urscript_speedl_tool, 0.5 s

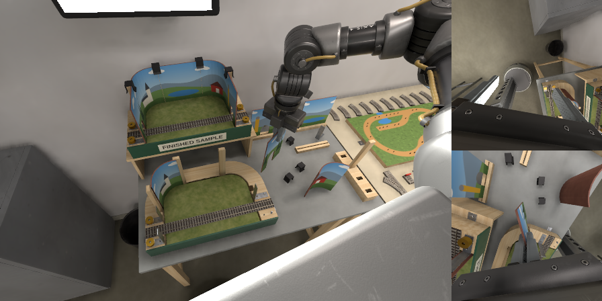R 167 525 468, 0 100 0, 76 0 -65, 3. L -478 269 26, 0 100 0, 21 0 98, 110. Base. Head -23 52. Camera 766, 0 79 62, 100 0 0

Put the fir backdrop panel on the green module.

speedl(in_tool([-0.253, -0.082, -0.010, 0.01, 0.00, -0.62]), a=5) # right
rq_move(255) # right
speedl(in_tool([0.000, 0.000, 0.000, 0.00, 0.00, 0.00]), a=5) # left
rq_move(0) # left
set_base([0.000, 0.000, 0.000])
set_head([0.00, 0.00])
